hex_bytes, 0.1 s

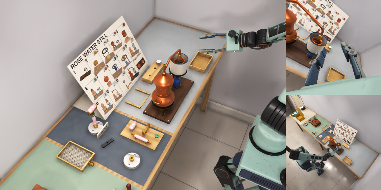R 289 871 1141, -81 41 42, 2 -70 72, 54. Base. Camera 1167, -1 74 68, 100 1 0

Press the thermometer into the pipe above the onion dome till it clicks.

7B58748F58387AB8A49C1800800800
